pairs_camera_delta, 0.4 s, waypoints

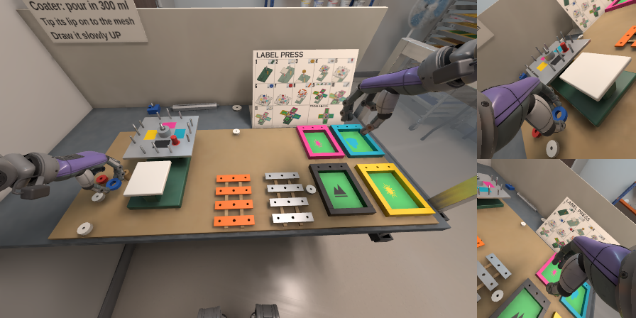R 285 -88 384, 0 65 76, -30 -73 62, 39, tips 15 20 124, 24 74 125, 6 73 125, -10 40 66. L -358 67 449, 0 65 76, -27 74 -62, 27, tips 15 -26 124, 24 -68 125, 7 -68 124, -10 -42 57. Base. Head -3 50. Camera 464, 0 -65 -76

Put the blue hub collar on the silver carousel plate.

R: position x=+0 y=+0 z=+1 grip=+1 thumb thumb_x=+0 thumb_y=+0 thumb_z=+0 index index_x=+0 index_y=-1 index_z=+0 middle middle_x=+0 middle_y=+0 middle_z=+0 ring ring_x=+0 ring_y=+0 ring_z=+0 | L: position x=+56 y=-123 z=+0 rotation rx=-0.1 ry=+0.1 rz=+0.0 grip=-15 thumb thumb_x=+3 thumb_y=-27 thumb_z=-9 index index_x=-2 index_y=+14 index_z=-4 middle middle_x=+0 middle_y=+14 middle_z=-5 ring ring_x=+0 ring_y=+0 ring_z=+0
